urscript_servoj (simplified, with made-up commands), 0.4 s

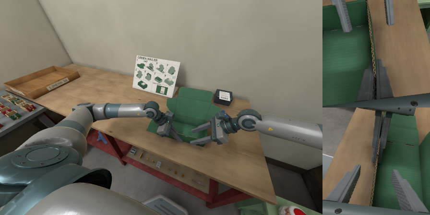R joints 87 36 -103 116 -81 41 -28, 492 19 77, -10 64 -76, 99 17 0, 66. L joints 48 51 -66 126 -107 57 -15, 480 86 20, 11 -64 -76, -99 -16 -1, 3. Torso joints 662. Base. Head 26 43. Camera 127 35 593, 65 33 -68, 44 -90 0
right: servoj([1.5179, 0.6239, -1.7929, 2.0255, -1.4205, 0.7111, -0.4804])
right: rq_move(123)
left: servoj([0.8440, 0.8891, -1.1494, 2.2072, -1.8706, 0.9953, -0.2596])
left: rq_move(250)
set_torso([0.662])
set_base([0.000, 0.000, 0.0000])
set_head([0.4605, 0.7508])

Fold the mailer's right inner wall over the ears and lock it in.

right: servoj([1.4260, 0.5898, -1.8263, 1.9797, -1.5022, 0.6495, -0.4892])
left: servoj([0.8370, 0.8946, -1.1442, 2.2125, -1.8632, 0.9859, -0.2593])
left: rq_move(255)
set_base([0.000, 0.000, 0.0001])
